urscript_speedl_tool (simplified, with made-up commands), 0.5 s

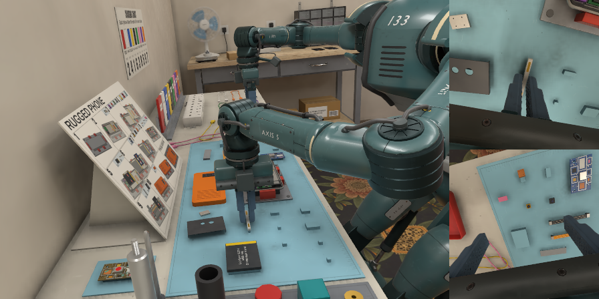R 59 275 1106, 0 100 0, 3 0 -100, 110. L 10 387 638, 0 100 0, 100 0 4, 8. Base. Camera 408, -3 35 94, 100 9 0

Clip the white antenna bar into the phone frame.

right: speedl(in_tool([0.000, 0.000, 0.000, 0.00, 0.00, 0.00]), a=5)
right: rq_move(0)
left: speedl(in_tool([0.002, 0.000, -0.020, 0.00, 0.00, 0.00]), a=5)
left: rq_move(239)
set_base([0.000, 0.000, 0.000])
